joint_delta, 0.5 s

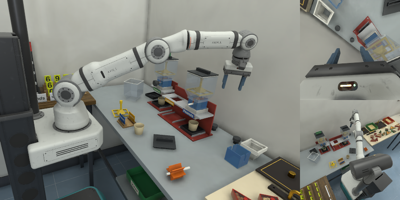R joints 31 57 29 12 91 106, 715 -333 308, 15 15 -98, -70 71 0, 64. Torso joints 454. Base. Camera -147 -845 585, 56 74 -38, 82 -57 7

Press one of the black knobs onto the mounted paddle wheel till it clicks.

R514536627548202775500
